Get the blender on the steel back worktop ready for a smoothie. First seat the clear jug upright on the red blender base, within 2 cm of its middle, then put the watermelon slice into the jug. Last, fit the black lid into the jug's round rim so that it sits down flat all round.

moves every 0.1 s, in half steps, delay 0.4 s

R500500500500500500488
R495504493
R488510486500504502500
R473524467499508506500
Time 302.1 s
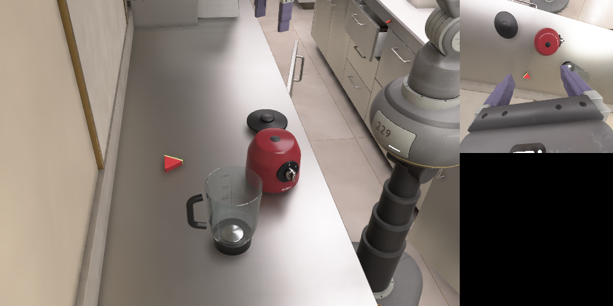C539 R529608512500600500550500413094e610527510

R456538446496512510500
R441552427496516513500
R431560417495518515500
R428564413495520515500
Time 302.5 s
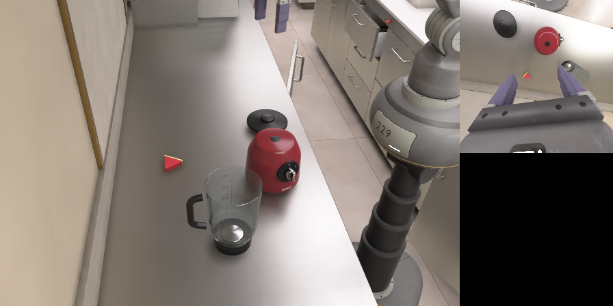C539 R527610510499600500548501412082e608527509

R426564410495520515500
R424566412495522517500
R423570416495522519500
R424576424495522519500
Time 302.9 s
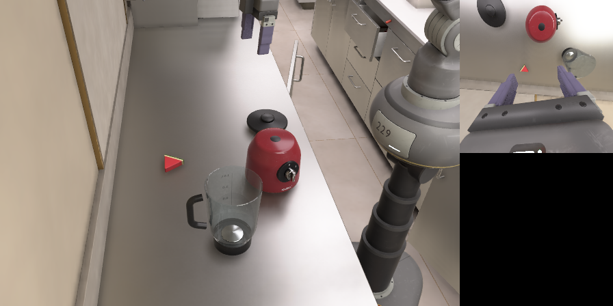C539 R515621495490599498538502408082e599533504

R424582432497524520500
R424590445496526522500
R424598459496526522500
R427604475498526524500
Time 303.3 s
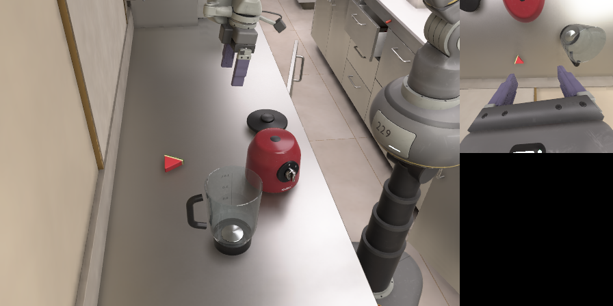C539 R500634480480598497525502403082e588542496

R430610494498526524500
R437612512500526524500
R445612527500526522500
R452612545500526522500
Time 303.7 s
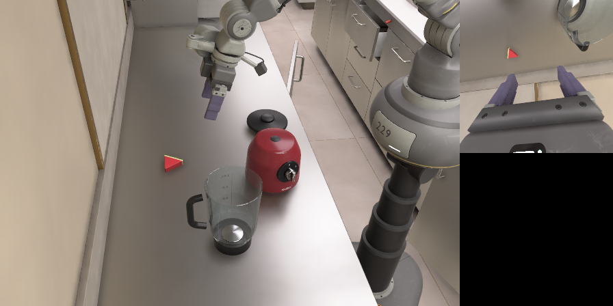C539 R488649472469595499510502401082e580551488

R458610558500524522500
R464606569503522521500
R469602576503522519500
R472600580503522519500
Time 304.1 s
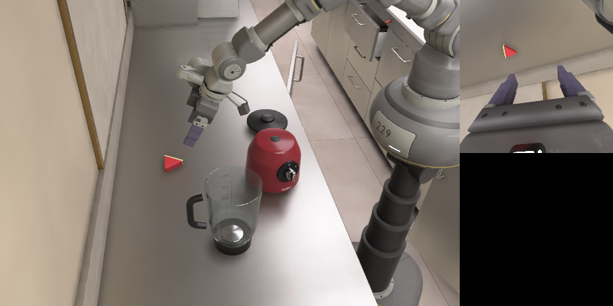C539 R475673475456589506491502400082e570571479

R474600583503522517500
R476594581503520517500
R477586575504518515500
R484568560502514512500
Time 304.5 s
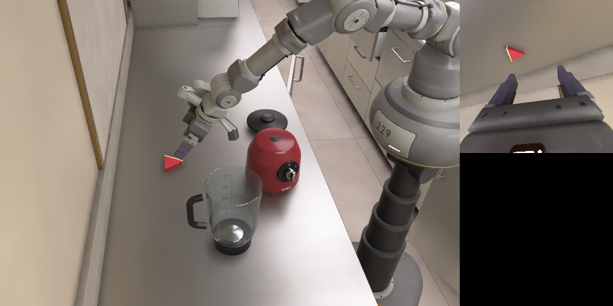C539 R470690487448584513478502402082e565583478

R489548541502510511500
R494526523
R498514514
hold
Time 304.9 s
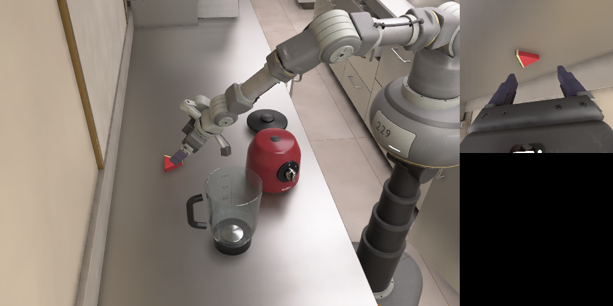C539 R465709502442579522465501406082e561606478

hold
R500500500500502500500
hold
hold
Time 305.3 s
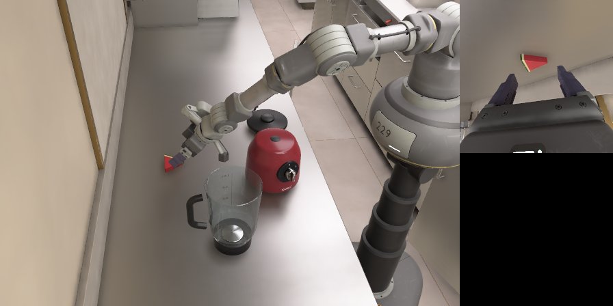C539 R464713505440577524463500407082e561611479

hold
R495506503
R489514506
R476530512
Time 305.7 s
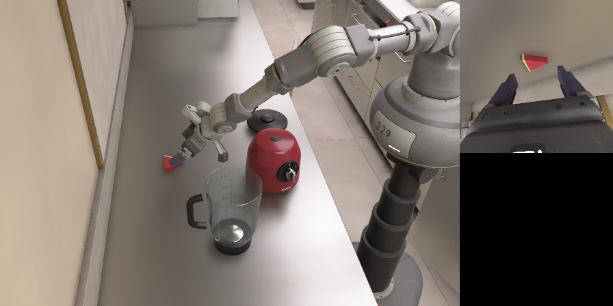C539 R464713505441577524462500407082e561611478

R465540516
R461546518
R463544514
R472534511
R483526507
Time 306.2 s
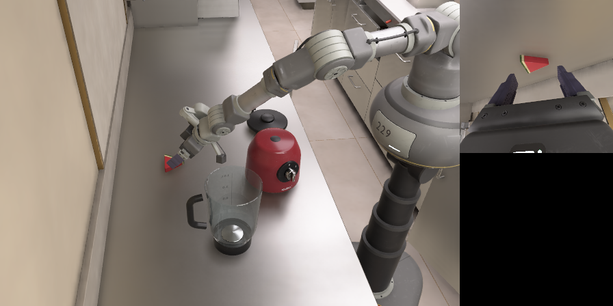C539 R461716506441577524462500407082e560619482

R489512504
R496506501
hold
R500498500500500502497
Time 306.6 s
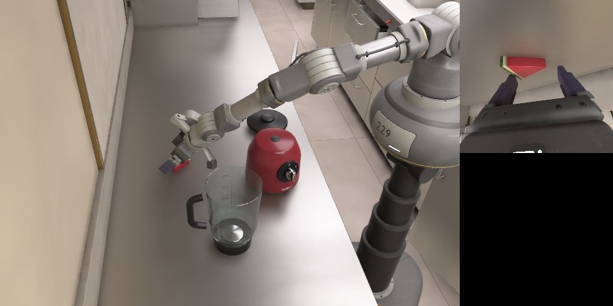C539 R455723509441577525462501407082e560631489

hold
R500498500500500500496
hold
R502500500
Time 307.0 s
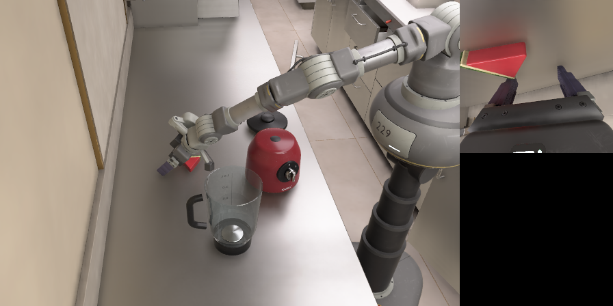C539 R454725509441577524462500407082e560635491

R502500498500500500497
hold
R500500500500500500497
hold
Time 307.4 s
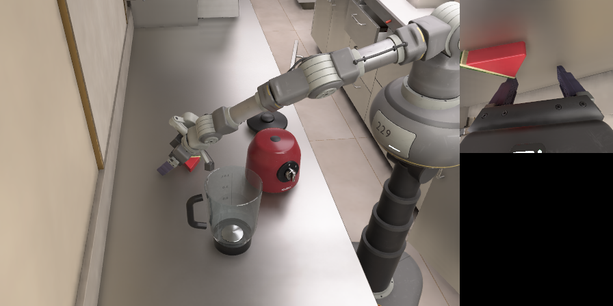C539 R454725509441577524462500407078e560635491

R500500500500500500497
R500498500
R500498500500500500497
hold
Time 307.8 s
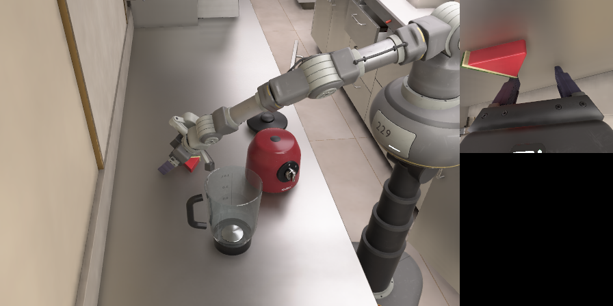C539 R454725509441577524462500407072e560635491

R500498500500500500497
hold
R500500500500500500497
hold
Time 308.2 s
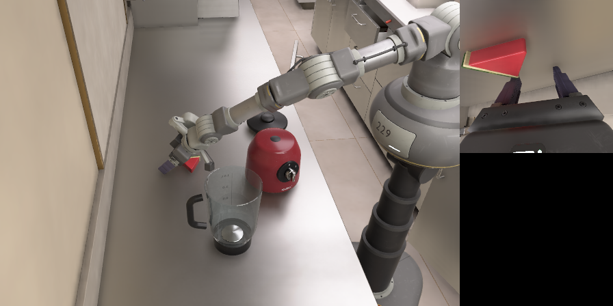C539 R454725509441577524462500407066e560635491

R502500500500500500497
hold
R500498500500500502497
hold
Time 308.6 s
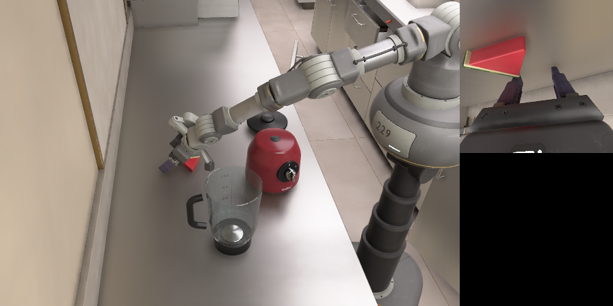C539 R454725509441577524462500407060e560635491

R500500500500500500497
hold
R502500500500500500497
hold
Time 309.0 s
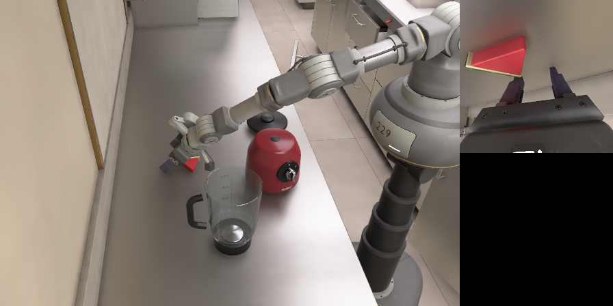C539 R454725509440576524462500407054e560634491

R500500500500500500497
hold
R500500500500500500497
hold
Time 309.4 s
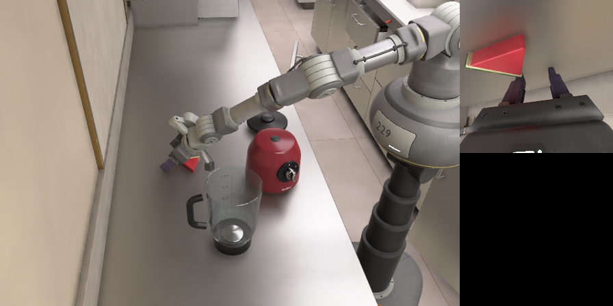C539 R454725509440576524462500407048e560634491

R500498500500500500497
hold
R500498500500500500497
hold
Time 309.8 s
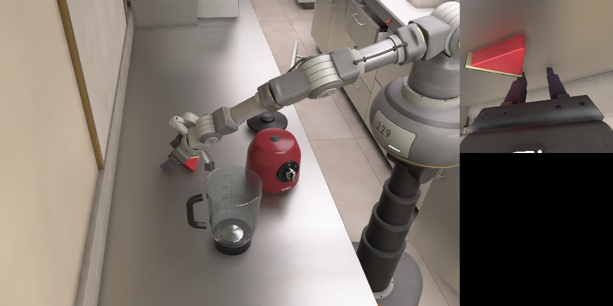C539 R454725509440577525462500407042e560635491

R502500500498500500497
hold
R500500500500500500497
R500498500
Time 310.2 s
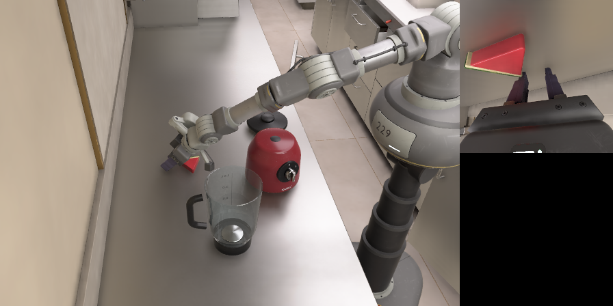C539 R454725509441577525462500407036e560635491

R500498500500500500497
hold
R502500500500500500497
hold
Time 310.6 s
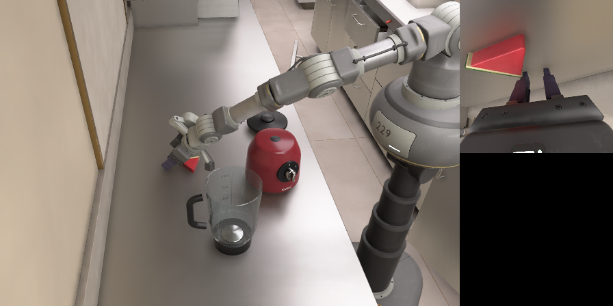C539 R454725509441577524462500407030e560635491

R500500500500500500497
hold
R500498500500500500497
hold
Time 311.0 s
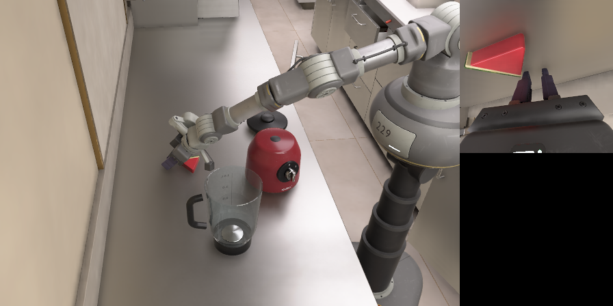C539 R454725509441577524462500407024e560634491

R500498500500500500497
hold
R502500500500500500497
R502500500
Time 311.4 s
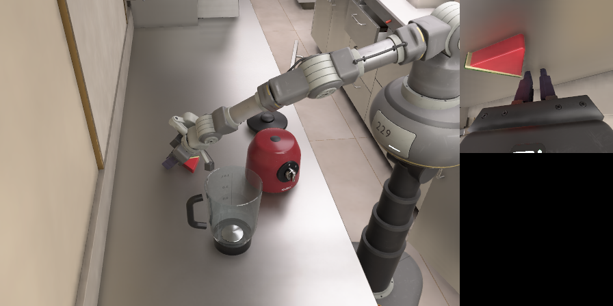C539 R454725509441577524462500407018e560634491

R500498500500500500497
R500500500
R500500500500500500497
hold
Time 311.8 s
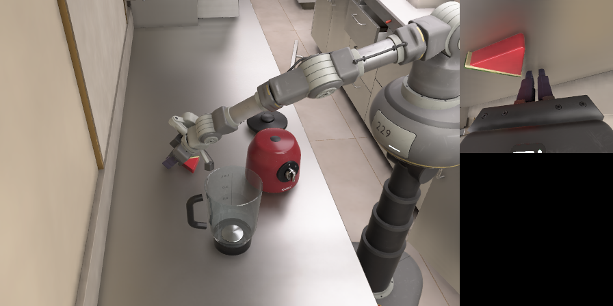C539 R454725509441577524462500407012e560634491

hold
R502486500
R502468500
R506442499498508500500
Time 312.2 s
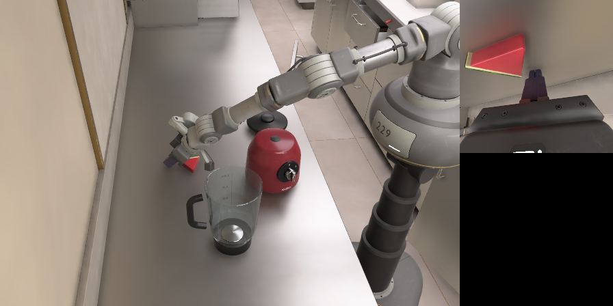C539 R454725509441577524462500407000e560635491

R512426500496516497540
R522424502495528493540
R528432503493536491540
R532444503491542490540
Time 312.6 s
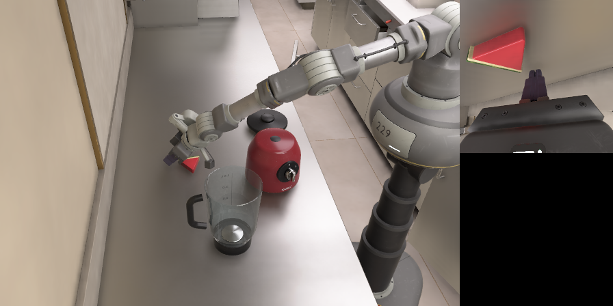C539 R454720509441577525461500408000e559628489

R532448503490544490540
R534450504490544490540
R532448501489542492530
R534450502491542492500
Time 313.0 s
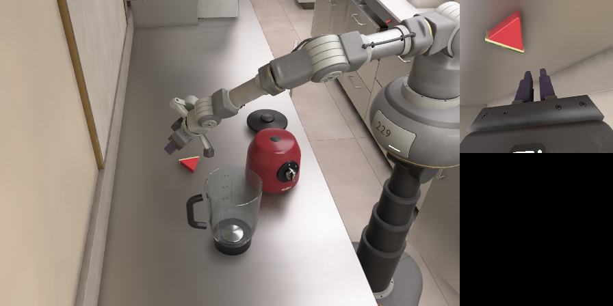C539 R459708510450580532444498417039e560616482

R535450500489542492500
R535450500489544492500
R533450499489544494500
R529454499491540494500
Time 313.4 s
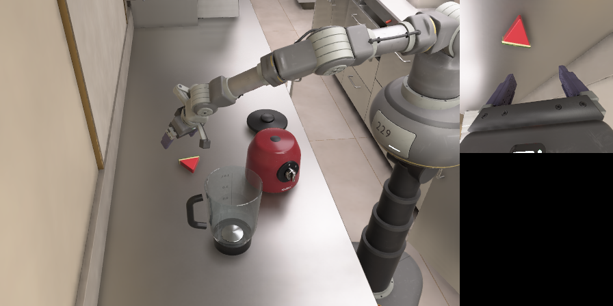C539 R464699510462585537426496433087e560611479

R524460500491534494500
R518472501493522495500
R512482500496514497500
hold
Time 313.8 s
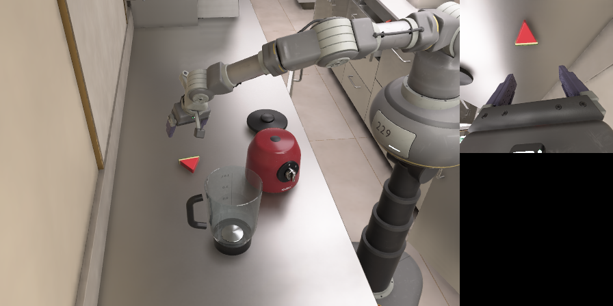C539 R470691510475588540410495456087e561605478

hold
hold
R500500502
hold
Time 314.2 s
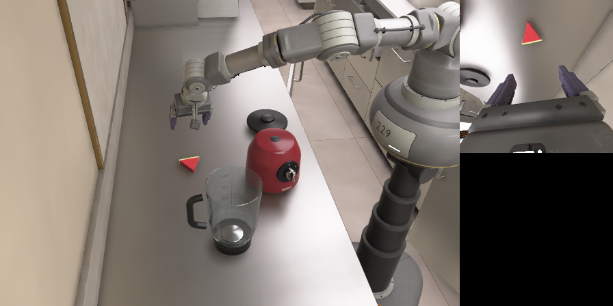C539 R473686509483590539405495469087e561602478

hold
R500508500e500508500
R502522500e500522500
R502540500e500540500
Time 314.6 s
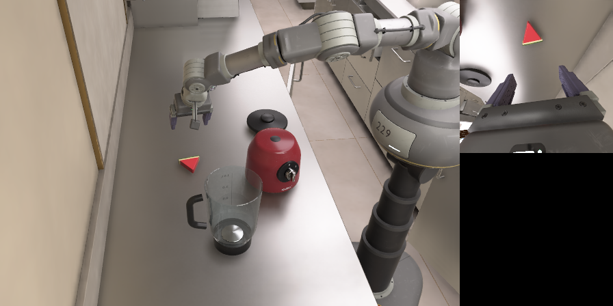C539 R473686509483590539405496469087e561602478

R500554500e500554500
R500558500e500556500
R500552500e500552500
R500548500e500548500
R500542500e502542500
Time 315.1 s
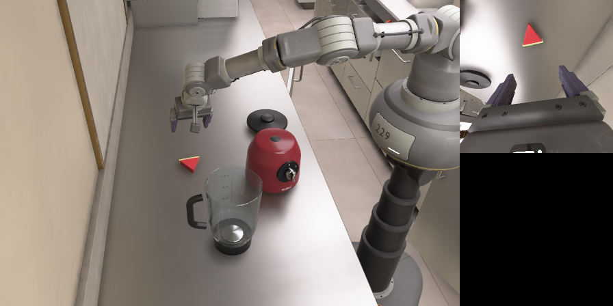C539 R473691510483590539405496469087e561608478

R500542500e500542502
R500544500e502544500
R502542500e500546498
R502534500e503540496
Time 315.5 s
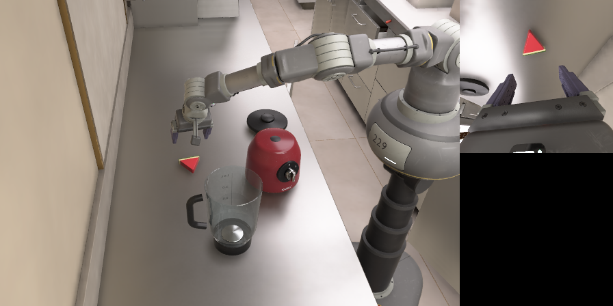C539 R473701509483590539405496469087e561618478

R500518500
hold
hold
hold
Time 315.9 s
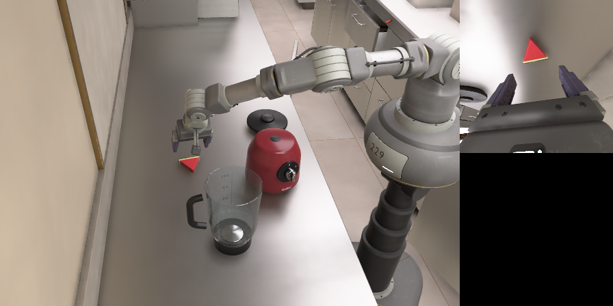C539 R473709509483590539405496469087e561626478

hold
hold
R501508504
R499518508
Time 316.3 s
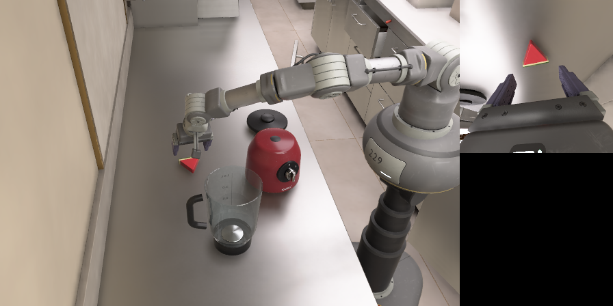C539 R473710509483590539405495469087e561627478

R495536515
R492550521
R492556523
R492552521
